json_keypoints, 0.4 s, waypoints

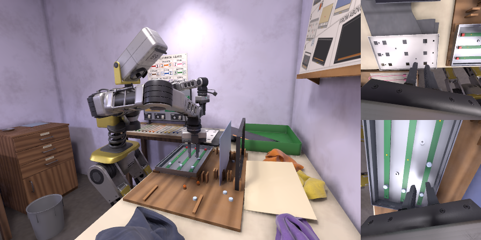R 375 -30 67, -5 4 -100, 95 32 -3, 25. L 359 360 203, 0 0 -100, -36 -93 0, 18. Base. Camera 550 -805 401, -28 94 -20, 96 28 -4
{"right": {"points": [381.1, -34.9, 187.2, 354.1, -37.5, 68.2, 396.4, -23.1, 66.7]}, "left": {"points": [359.1, 360.0, 322.9, 351.8, 342.5, 202.9, 365.4, 377.9, 202.9]}, "base": [0.0, 0.0, 0.000]}

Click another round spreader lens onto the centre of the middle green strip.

{"right": {"points": [396.3, -153.0, 188.8, 360.6, -144.4, 72.3, 405.1, -142.3, 67.5]}, "left": {"points": [359.1, 359.8, 323.0, 351.8, 342.4, 203.0, 365.4, 377.8, 203.0]}}
